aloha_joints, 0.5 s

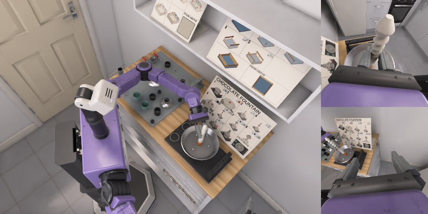R joints 140 66 46 65 131 82 -85, 609 -435 389, 55 65 -53, 77 -64 0, 94. L joints 76 39 105 97 99 57 -56, 533 -26 211, 7 -85 -53, -100 -8 0, 25. Torso joints 778. Base. Camera 200 -490 1325, 12 52 -85, 98 -22 0
[1.326, 0.686, 1.839, 1.694, 1.729, 0.992, -0.983, 0.27, 2.450, 1.150, 0.808, 1.133, 2.287, 1.435, -1.485, 1.00, 0.778, 0.000, 0.000, 0.000]

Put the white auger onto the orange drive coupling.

[1.317, 0.688, 1.836, 1.696, 1.727, 0.983, -0.984, 0.16, 2.450, 1.150, 0.808, 1.133, 2.287, 1.435, -1.485, 1.00, 0.778, 0.000, 0.000, 0.000]
